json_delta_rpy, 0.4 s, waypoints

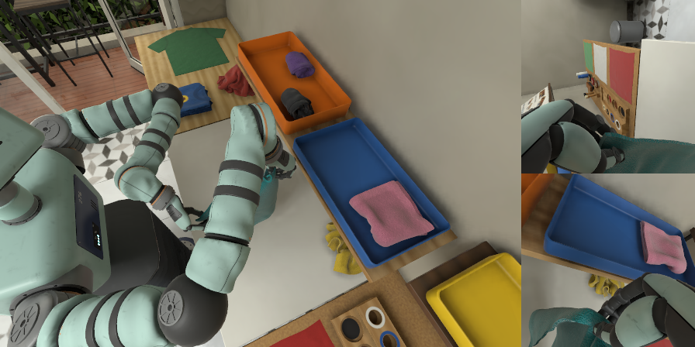R 561 -88 1180, -19 24 -95, 83 -48 -28, 0, tips 13 36 103, 18 49 105, 4 49 105. L 365 -88 1059, 72 2 -69, 3 100 7, 0, tips 14 -36 103, 20 -46 105, 3 -45 104. Base. Camera 405 -358 1696, 21 46 -86, 92 -39 1

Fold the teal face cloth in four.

{"right": {"position": {"x": -0.1, "y": -10.9, "z": -16.3}, "rotation": {"roll": -4.0, "pitch": 3.9, "yaw": -5.5}, "thumb": {"thumb_x": 1.9, "thumb_y": 14.9, "thumb_z": -6.7}, "index": {"index_x": -0.5, "index_y": -13.0, "index_z": -5.2}, "middle": {"middle_x": 0.2, "middle_y": -5.7, "middle_z": -3.3}}, "left": {"position": {"x": -19.5, "y": -11.2, "z": 21.6}, "rotation": {"roll": 2.3, "pitch": 12.1, "yaw": 3.1}, "thumb": {"thumb_x": 0.9, "thumb_y": -17.9, "thumb_z": -8.2}, "index": {"index_x": -2.5, "index_y": 11.9, "index_z": -5.3}, "middle": {"middle_x": 0.5, "middle_y": 5.5, "middle_z": -2.7}}}
